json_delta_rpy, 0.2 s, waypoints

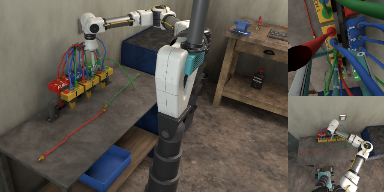R 603 -250 177, -2 -4 -100, 74 -67 1, 23, tips 0 -18 200, 15 9 200, -16 9 199. Base. Camera -289 877 929, 37 -76 -53, -87 -49 8

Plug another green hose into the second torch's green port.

{"arm": {"position": {"x": 1.4, "y": 1.9, "z": 3.5}, "rotation": {"roll": 2.0, "pitch": -1.1, "yaw": 0.0}, "grip": 0.12, "thumb": {"thumb_x": 0.0, "thumb_y": 1.5, "thumb_z": -0.1}, "index": {"index_x": 0.5, "index_y": 0.4, "index_z": 0.2}, "middle": {"middle_x": 1.9, "middle_y": -0.4, "middle_z": -0.2}}, "base": {"forward": 0.1, "left": -0.2, "turn_left": 0.0}}
